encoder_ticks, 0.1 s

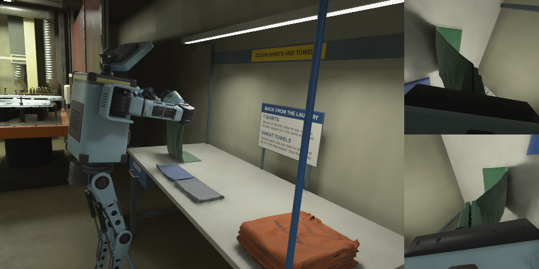R joints 86 16 -75 104 -140 92 173, 520 -1 1127, 68 10 -73, -73 10 -67, 3. L joints 81 58 -65 109 -114 64 -51, 552 264 1129, 63 -26 -73, 73 -10 67, 2. Torso joints 519. Base. Camera -528 -1572 1404, 60 77 -20, 79 -61 6
3029,2231,1198,3232,460,3096,4016,3,2965,2711,1303,3283,748,2772,1466,2,519,0,0,2048

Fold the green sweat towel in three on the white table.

3031,2231,1199,3234,460,3098,4016,6,2893,2690,1403,3287,724,2818,1446,0,518,0,0,2048
